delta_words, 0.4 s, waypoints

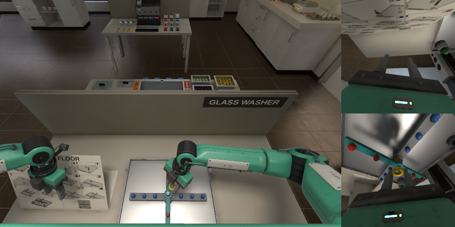R 7 701 213, -25 94 -25, 71 0 -71, 31. L -426 627 166, -10 94 -33, 95 0 -31, 53. Base. Head 0 48. Camera 866, 0 75 67, 100 0 0

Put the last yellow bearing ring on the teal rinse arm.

R left 13 down 6 near 14 close 30 B500500500
